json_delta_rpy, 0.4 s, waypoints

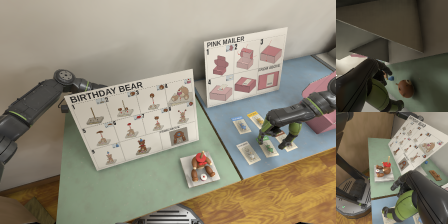R 320 -324 164, -41 11 -91, 26 97 0, 28, tips 15 17 125, 15 77 125, 7 43 74, -10 41 66, -21 39 59. L 567 222 71, 53 -34 -77, 53 84 -1, 45, tips 15 -6 124, 15 -88 126, 6 -43 74, -10 -40 66, -21 -39 60. Base. Head 0 53. Camera 97 -1 627, 60 0 -80, 0 -100 0

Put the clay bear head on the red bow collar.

{"right": {"position": {"x": -0.1, "y": -0.1, "z": 0.0}, "thumb": {"thumb_x": 0.1, "thumb_y": -0.2, "thumb_z": 0.0}, "index": {"index_x": -0.3, "index_y": 0.6, "index_z": -0.1}, "middle": {"middle_x": 0.0, "middle_y": 0.0, "middle_z": 0.1}, "ring": {"ring_x": 0.0, "ring_y": 0.0, "ring_z": 0.1}, "little": {"little_x": 0.2, "little_y": 0.0, "little_z": 0.0}}, "left": {"position": {"x": -0.5, "y": -0.1, "z": -13.0}, "rotation": {"roll": -0.1, "pitch": -0.7, "yaw": -0.1}, "thumb": {"thumb_x": 0.1, "thumb_y": -0.5, "thumb_z": -0.3}, "index": {"index_x": 0.0, "index_y": -0.2, "index_z": 0.0}, "middle": {"middle_x": 0.0, "middle_y": 0.4, "middle_z": -0.7}, "ring": {"ring_x": -0.1, "ring_y": 0.1, "ring_z": -0.9}, "little": {"little_x": 0.2, "little_y": 0.0, "little_z": 0.1}}}
